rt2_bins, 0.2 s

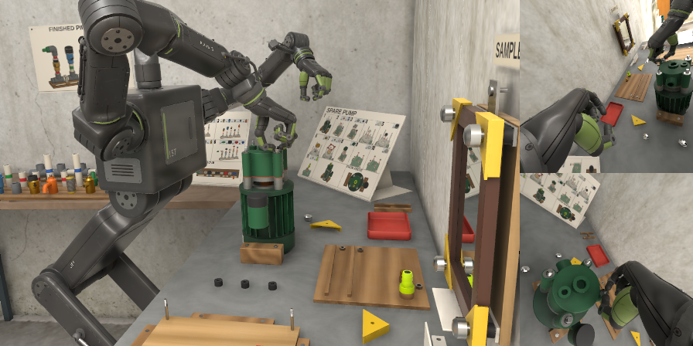R 374 -28 259, -1 1 -100, 75 66 0, 2, tips 18 35 106, 19 59 108, 6 44 63, -10 42 57, -22 41 52. L 371 297 337, 0 -26 -97, -82 55 -15, 8, tips 18 -30 106, 18 -64 108, 6 -44 74, -10 -40 66, -22 -39 60. Base. Camera 724 -1033 487, -36 90 -25, 93 36 -5

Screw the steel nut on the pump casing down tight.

0 128 128 128 127 128 66 255 128 128 128 128 128 128 128 129 127 128 128 128 128 128 128 128 128 128 128 128 128 232 128 128 128 128 128 128 128 128 128 128 128 128 128 128 128 128 128 128
